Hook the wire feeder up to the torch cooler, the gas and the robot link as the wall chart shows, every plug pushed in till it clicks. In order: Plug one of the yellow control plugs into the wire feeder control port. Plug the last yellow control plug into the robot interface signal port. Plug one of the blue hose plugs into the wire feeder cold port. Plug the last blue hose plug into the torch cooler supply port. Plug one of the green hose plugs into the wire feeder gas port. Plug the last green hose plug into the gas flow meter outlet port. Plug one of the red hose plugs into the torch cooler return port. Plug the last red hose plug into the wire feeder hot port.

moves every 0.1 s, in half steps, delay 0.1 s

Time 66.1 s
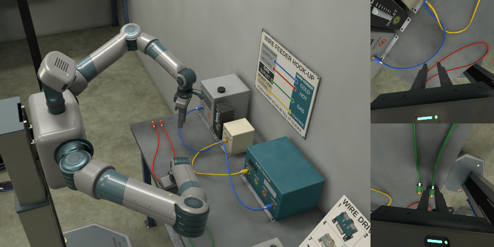C540 R487837537484594529412500452017e504748436 L494812614485599507461501408032e445722666

R530374500500536500500 L447490347514546529500
R557380500500554500500 L453490358513538525500
R588408501500568500500e481452480 L460494380509526517500
R608438503500576500500e488468489 L468496407
R619464502499580499500e496476499 L479498440502506504500
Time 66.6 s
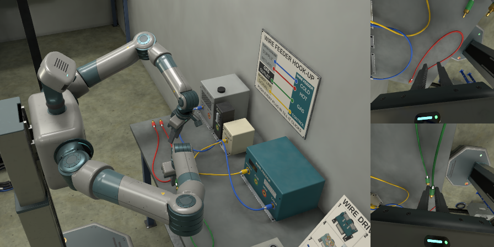C540 R498817536494594533401500484017e500737431 L486811588473594520441501420032e459720642

R622482502499582499500e502486507 L487498467
R620490501499582499500
R619496500499584499500
R619498500500584497500
R619502500500584497500
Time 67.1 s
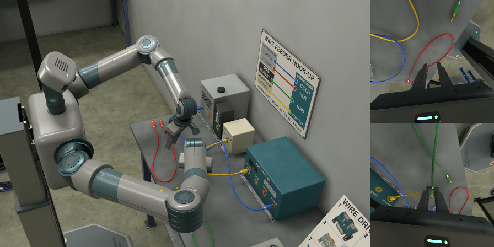C540 R521815536512595530407499537017e501735434 L485811584473594521440500420032e461720639

R623504501500584497500e525494547
R626508501499584499500e530494559
R629514501499582499500e533500568
R632522503499578499500e535508572
R626538506499570499500e537518579
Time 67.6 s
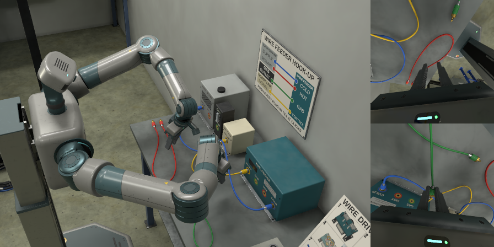C540 R543817536524595520436500577017e506735444 L485811584473594521440500420032e461720639

R617552511500558497500e537528582
R591558512500538497500e530534568
R566554514e522532553
R539540511
R520522507
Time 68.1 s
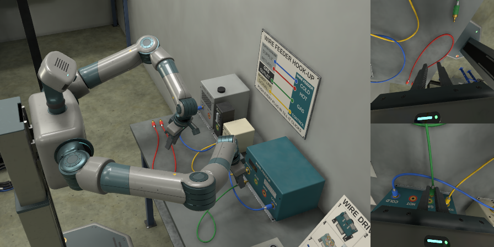C540 R564828538530595512463500593017e511740455 L485811584473594521440500420032e461720639

hold
R500502503500500500500
hold
hold
hold
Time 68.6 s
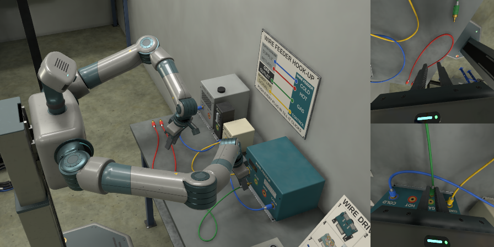C540 R565829539530595512463500593017e512741456 L485811584473594521440500420032e461720639

hold
hold
L496498502
R496496502
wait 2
R496496502499502501500
R496496502499502504500
R496496502497502506500
R494496503497502506500
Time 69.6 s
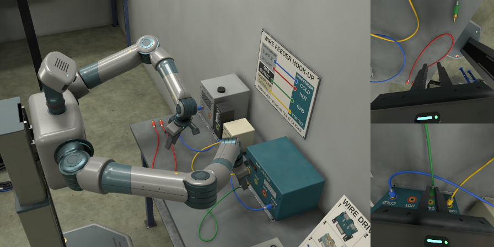C540 R564829539529595511463500593017e512740457 L485811584473594521440500420032e461720639

R494496503497502506500
hold
hold
hold
hold
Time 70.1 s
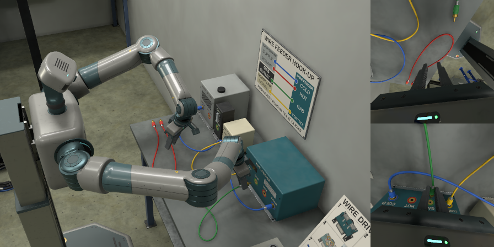C540 R564829539526596510464500593017e512740458 L485811584473594521440500420032e461720639

R509498505499498501500
R520498510
R526498513
R526498513
R525498512
R525498512
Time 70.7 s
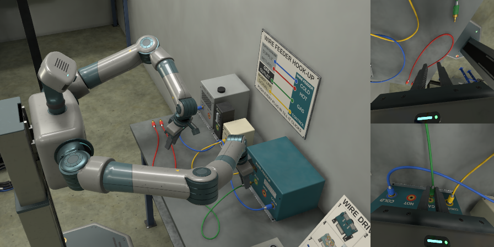C540 R568829541525596509463500593017e513741462 L485811584473594521440500420032e461720639

R526498513
R526498513
R530496514
R532498515
R528498514
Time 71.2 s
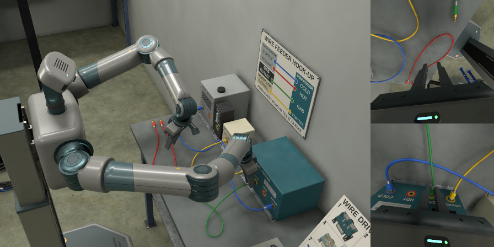C540 R572829542524597509463500593017e514743466 L484811583473594521440500420032e461720639

R525498512
R510498507
R503498503
hold
hold
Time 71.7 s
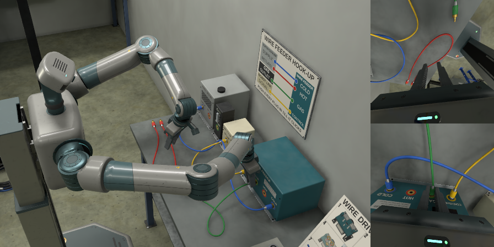C540 R573829543524597509464501593017e515743466 L485811584473594521440500420032e461721639

hold
hold
R504496504501500499515
hold
hold
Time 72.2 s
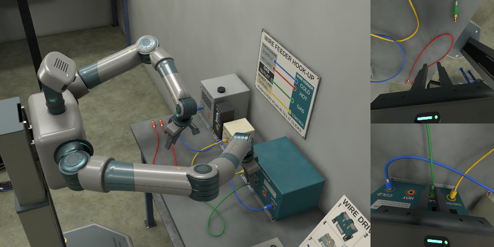C540 R574829543525596509463500593032e515743466 L485811584473594521440500420032e461720639

L496498502
R494496500
hold
R496496502 L499498499
R493480499e499486501 L503500484
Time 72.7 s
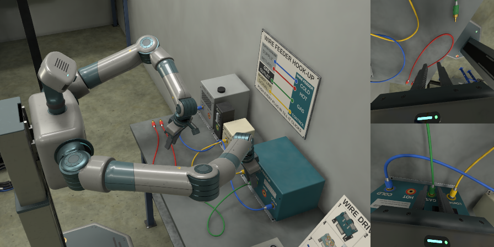C540 R574829543525596509464500593032e515743466 L485811584473594521440500420032e461720639

R486458495500498500500 L507502463
R476430481497488503500 L513504429500498500500
R466412464495476509500 L522506398
R459420444492456515500 L529512370500496500500
R458440427487440520500 L534518355500496500500
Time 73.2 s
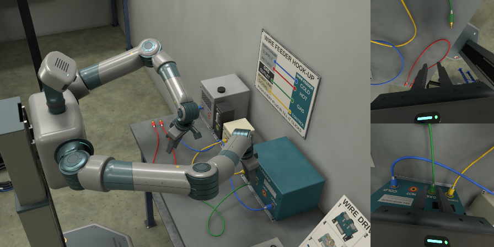C540 R571819540522597510457501590032e512736460 L487812573472594520441500420032e466723627

R458462419484426523500e488490462 L534522355500494500500
R458474416479420524500e490494472 L532526367
R457480413478424521500e490490475 L523524391
R457482413478432518500 L517520416
R460484418484452512500 L509514446
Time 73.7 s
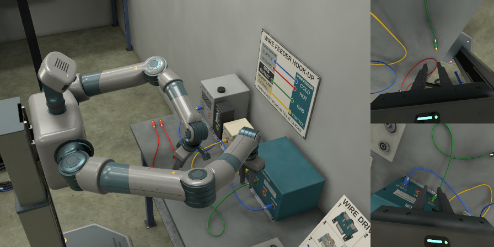C540 R563813524505600505421501561032e509734452 L494816548471593520443500418032e471730603

R467488429490470508500 L506508470
R475492450
R484494470
hold
L497498500
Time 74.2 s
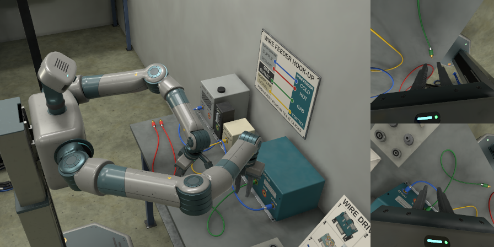C540 R558811513500600500411500546032e507734445 L495818542471594520443500418032e471732599

hold
hold
hold
L496524502
L497550503
L497580503
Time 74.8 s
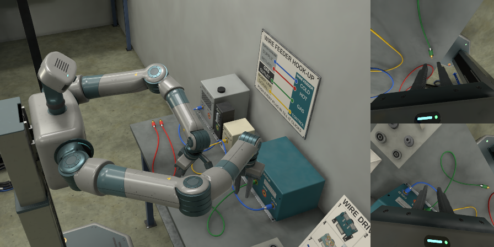C540 R558811513500600500411500546032e507734445 L495820542471594520443500418032e472733599

L499594501e508560488
L497592500e505554488
L497580500
L497562500
L499546501
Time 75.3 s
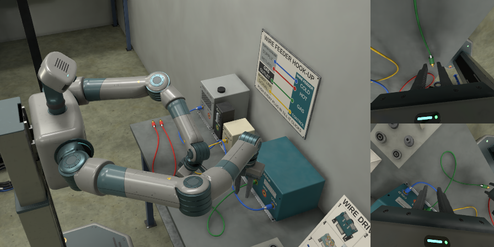C540 R558811513500600500411500546032e507734445 L495836542471594520443500418032e473743597

L497532500
L497522500
hold
L499504501499500499468
hold
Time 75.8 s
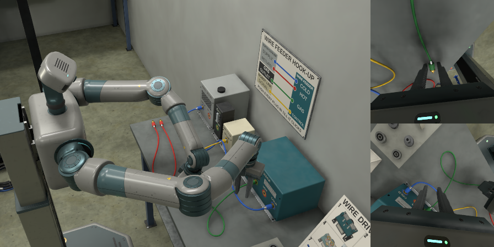C540 R558811513500600500411500546032e507734445 L495841542471594520443500418032e473746597

hold
hold
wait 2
L496496502
L496480502
L496456502
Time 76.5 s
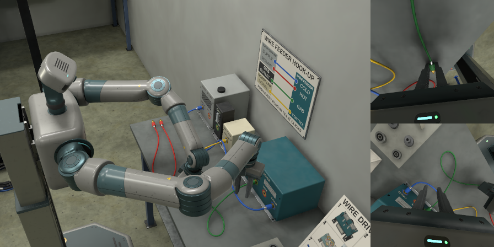C540 R558811513500600500411500546032e507734445 L495841542472594519443500418018e473745597

L497418503500508500500
L499388510500518500500
L506376532500536500500
L514380559500554500500
L524408589501568501500
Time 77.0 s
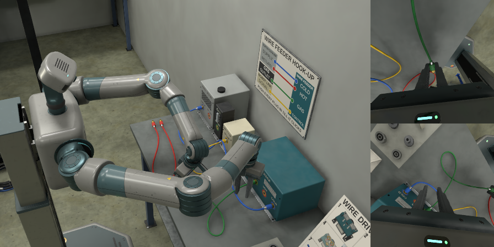C540 R558811513500600500411500546032e507734445 L496825544475594522434500425018e472733601

L529438608501576501500
L533466619501580501500
L533482619500582500500
L533490619500582500500
L531494615500584500500
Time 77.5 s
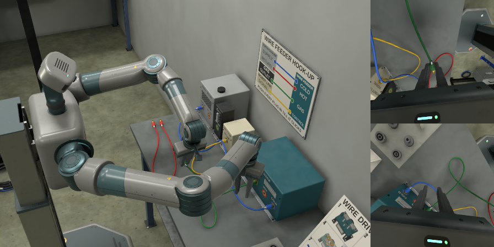C540 R558811513500600500411500546032e507734445 L502815565488594532406500466018e469726616

L531496612500584500500e475484593
L531498612500586500500
L531500612501586499500
L531502612500586500500
L531502612500584500500
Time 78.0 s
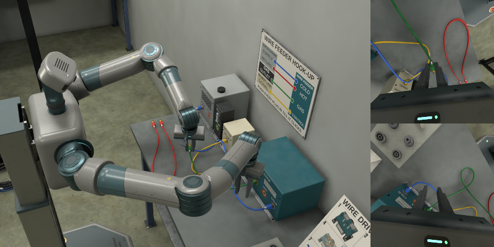C540 R558811513500600500411500546032e507734445 L509815586507594533402500521018e463723636

L531504615500584500500
L531506617500584500500
L533508622501582499500e432514620
L536512624501580499500e428520616
L542520627501578499500e429530608
